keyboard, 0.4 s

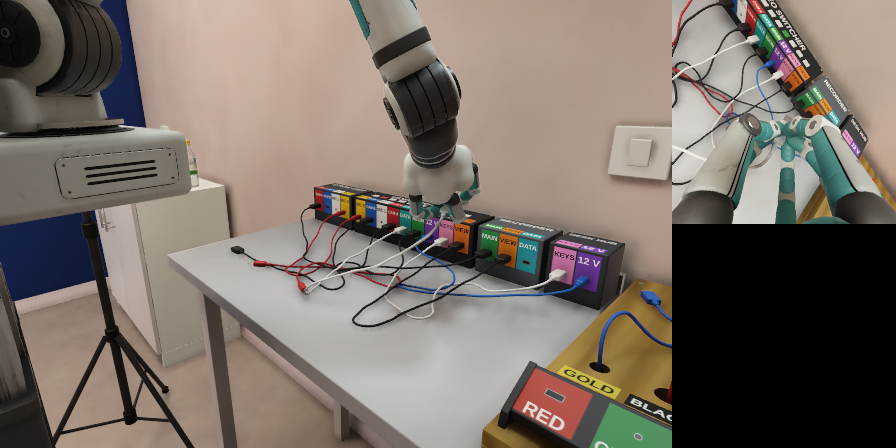R 177 173 653, 32 68 66, 76 24 -60, 11, tips 0 -11 144, 10 -3 143, 6 9 143, -6 17 145, -15 -11 145. Base. Camera 350, -1 29 96, 100 3 0

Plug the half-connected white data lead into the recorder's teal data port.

> d67 f57 s5 e15 x3 thumb 0 -3 2 index 6 -2 3 middle 4 5 3 ring -4 6 4 little -7 -2 3
